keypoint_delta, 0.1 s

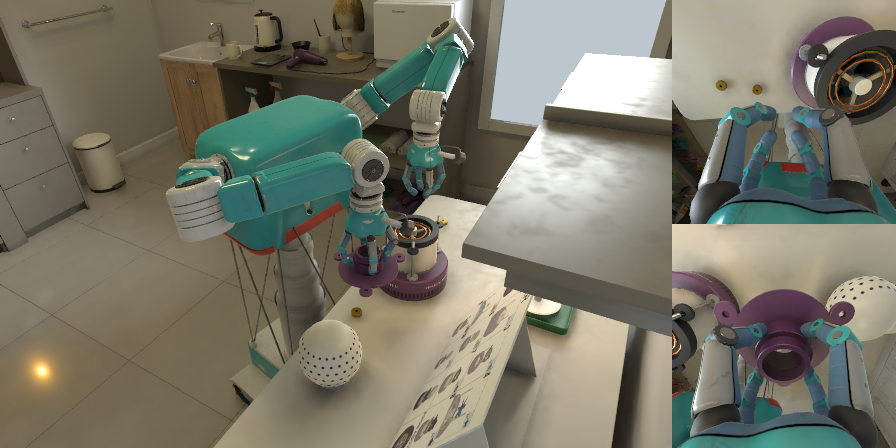R 28 581 752, 1 100 0, -99 1 -15, 52, tips 0 -32 123, 32 0 123, 0 33 123, -34 0 123. L 180 585 1027, -1 100 -1, 14 0 -99, 28, tips 0 21 123, 21 0 123, 0 -21 123, -21 0 123. Base. Camera 783, -3 55 84, 100 6 0

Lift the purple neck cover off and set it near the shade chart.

R467507449484499497513499501t500517494i476500491m500474490r525500490 L480499450500501495499501504i500500500m500500500r499500499 B500500500
